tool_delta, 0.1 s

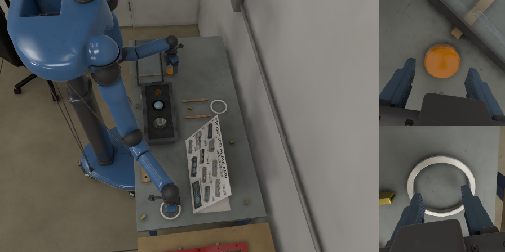R -9 1549 444, 0 100 0, 13 0 -99, 54. L -30 1540 1346, 0 100 -1, -61 1 79, 72. Base. Camera 1587, 5 86 51, 100 -6 0

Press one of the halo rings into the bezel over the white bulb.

R501501500 L500499500 B500500500
